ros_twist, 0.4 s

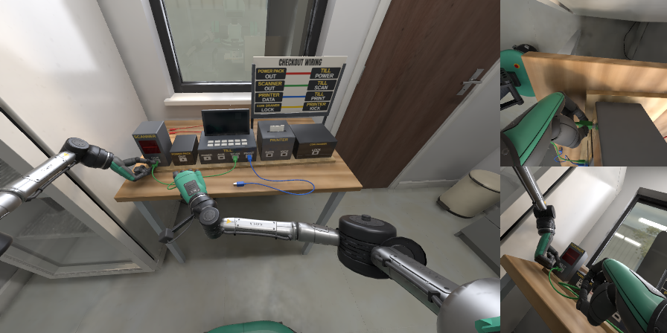R 542 176 873, 67 37 -64, 55 32 77, 0, tips 18 39 107, 20 51 108, 7 45 63, -10 43 56, -22 42 51. L 677 318 850, 59 -78 -21, 31 -1 95, 0, tips 10 -40 122, 16 -57 126, 7 -45 62, -10 -43 56, -22 -42 51. Base. Head -6 34. Camera 145 -9 1292, 74 -8 -67, -10 -99 1

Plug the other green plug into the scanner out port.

right_twist: {linear: {x: 0.000, y: 0.000, z: 0.000}, angular: {x: 0.00, y: 0.00, z: 0.00}}
right_gripper: {position: 0.000}
right_thumb: {thumb_x: 0.000, thumb_y: 0.000, thumb_z: 0.000}
right_index: {index_x: 0.000, index_y: 0.000, index_z: 0.000}
right_middle: {middle_x: 0.000, middle_y: 0.000, middle_z: 0.000}
right_ring: {ring_x: 0.000, ring_y: 0.000, ring_z: 0.000}
right_little: {little_x: 0.000, little_y: 0.000, little_z: 0.000}
left_twist: {linear: {x: 0.003, y: -0.001, z: 0.000}, angular: {x: -0.01, y: 0.08, z: 0.01}}
left_gripper: {position: 0.000}
left_thumb: {thumb_x: 0.005, thumb_y: 0.000, thumb_z: -0.001}
left_index: {index_x: 0.001, index_y: 0.000, index_z: 0.002}
left_middle: {middle_x: 0.000, middle_y: 0.000, middle_z: 0.000}
left_ring: {ring_x: 0.000, ring_y: 0.000, ring_z: 0.000}
left_little: {little_x: 0.000, little_y: 0.000, little_z: 0.000}
cmd_vel: {linear: {x: 0.000, y: 0.000}, angular: {z: 0.000}}
head: {pan: 0.00, tilt: 0.00}
